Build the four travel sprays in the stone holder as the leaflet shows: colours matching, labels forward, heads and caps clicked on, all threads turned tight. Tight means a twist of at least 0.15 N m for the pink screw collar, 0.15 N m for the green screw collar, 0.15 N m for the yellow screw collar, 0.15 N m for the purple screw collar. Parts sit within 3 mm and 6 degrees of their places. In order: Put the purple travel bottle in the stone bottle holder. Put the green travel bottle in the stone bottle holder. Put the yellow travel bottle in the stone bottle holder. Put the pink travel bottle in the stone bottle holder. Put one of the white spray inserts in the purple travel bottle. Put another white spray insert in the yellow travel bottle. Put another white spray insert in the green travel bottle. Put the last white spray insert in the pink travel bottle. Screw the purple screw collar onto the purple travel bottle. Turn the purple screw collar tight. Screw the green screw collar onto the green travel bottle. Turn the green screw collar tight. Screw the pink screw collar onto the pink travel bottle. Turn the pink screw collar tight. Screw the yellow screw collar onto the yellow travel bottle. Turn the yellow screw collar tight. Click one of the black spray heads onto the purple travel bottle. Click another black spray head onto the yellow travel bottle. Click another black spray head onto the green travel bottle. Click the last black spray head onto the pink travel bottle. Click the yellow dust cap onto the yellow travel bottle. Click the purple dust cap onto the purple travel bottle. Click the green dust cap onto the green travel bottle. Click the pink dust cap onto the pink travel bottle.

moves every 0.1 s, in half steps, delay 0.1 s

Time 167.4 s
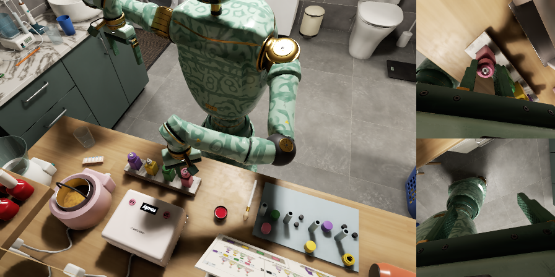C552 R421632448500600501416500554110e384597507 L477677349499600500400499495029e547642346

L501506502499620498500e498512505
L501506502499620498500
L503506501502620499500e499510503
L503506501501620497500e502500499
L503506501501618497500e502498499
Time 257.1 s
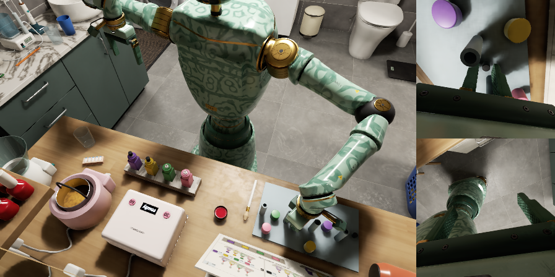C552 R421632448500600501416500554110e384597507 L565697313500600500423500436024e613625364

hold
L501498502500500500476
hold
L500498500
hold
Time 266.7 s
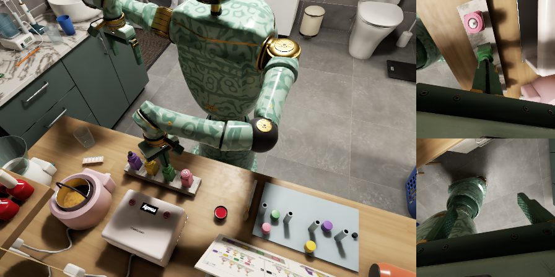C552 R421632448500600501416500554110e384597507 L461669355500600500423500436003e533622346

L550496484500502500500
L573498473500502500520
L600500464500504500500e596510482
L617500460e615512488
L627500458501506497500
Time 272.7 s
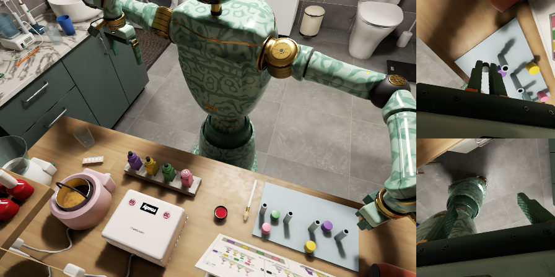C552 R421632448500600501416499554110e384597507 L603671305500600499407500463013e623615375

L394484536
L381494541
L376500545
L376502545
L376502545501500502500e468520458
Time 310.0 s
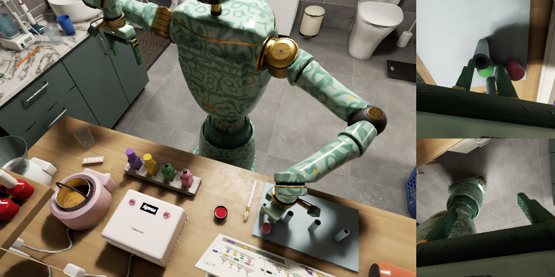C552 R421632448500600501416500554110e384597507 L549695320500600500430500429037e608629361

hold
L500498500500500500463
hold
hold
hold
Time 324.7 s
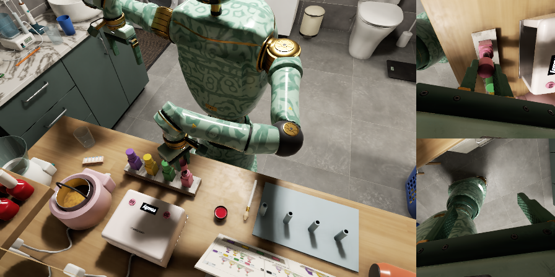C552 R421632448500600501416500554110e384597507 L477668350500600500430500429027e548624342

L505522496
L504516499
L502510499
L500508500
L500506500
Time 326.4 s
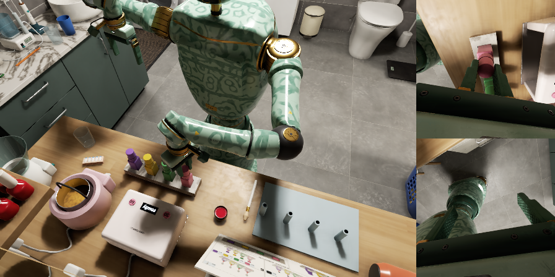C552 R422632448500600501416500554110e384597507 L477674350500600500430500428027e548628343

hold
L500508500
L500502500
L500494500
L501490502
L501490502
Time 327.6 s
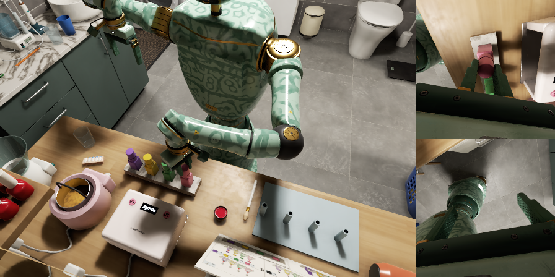C552 R421632448500600501416500554110e384597507 L477673350500600500430500428029e548628343

hold
hold
L501496502
L501478502
L502454506500500500533
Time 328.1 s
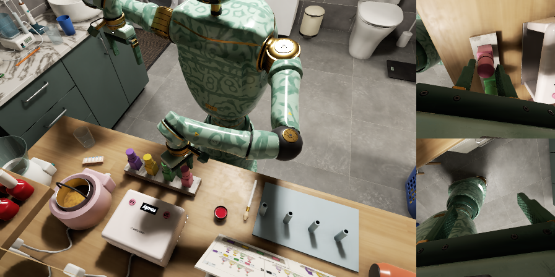C552 R421632448500600501416500554110e384597507 L477673350500600500430500428037e548628343

L508424523
L515408541
L516426545
L514456538
L509482520
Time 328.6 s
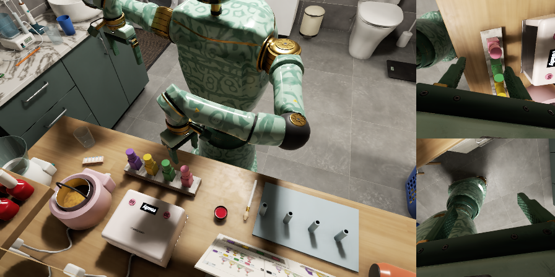C552 R421632448500600501416500554110e384597507 L480655358500600499430499428070e549613342

hold
hold
hold
hold
hold
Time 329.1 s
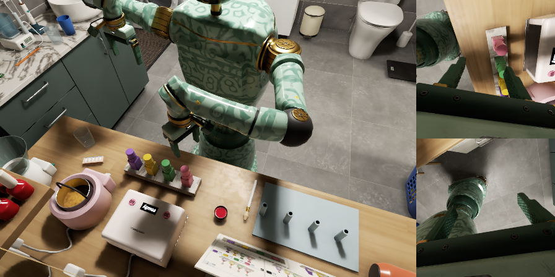C552 R421632448500600501416500554110e384597507 L481654359500600500430500428070e550612342

hold
hold
hold
hold
hold
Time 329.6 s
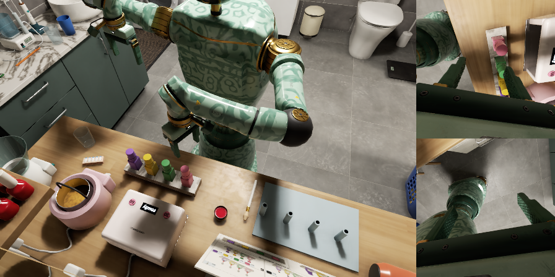C552 R421632448500600501416500554110e384597507 L481654359500600500430500428070e550612342

done
